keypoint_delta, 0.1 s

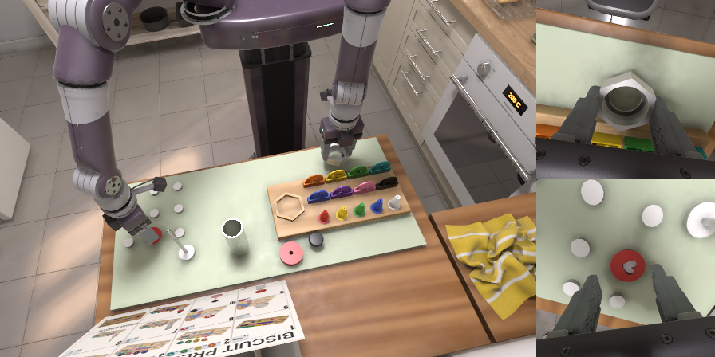R -343 710 310, 0 100 -1, 66 0 -76, 58. L 142 716 522, 0 100 -1, 98 1 19, 56. Base. Camera 776, -5 85 53, 100 6 0

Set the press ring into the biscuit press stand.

R500500501500499499500499499 L491449489493501500505501502 B500500500
